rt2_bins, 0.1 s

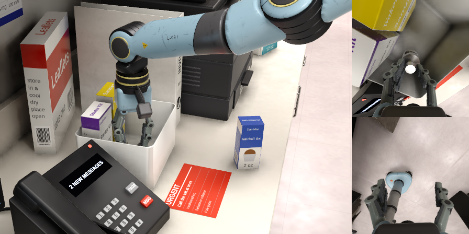R 516 -241 214, 0 0 -100, 0 -100 0, 104. L 350 704 77, 0 0 -100, -5 -100 0, 30. Camera -493 911 634, 82 -29 -49, -32 -95 3

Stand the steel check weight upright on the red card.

0 128 128 128 128 128 128 0 127 128 138 128 128 128 210
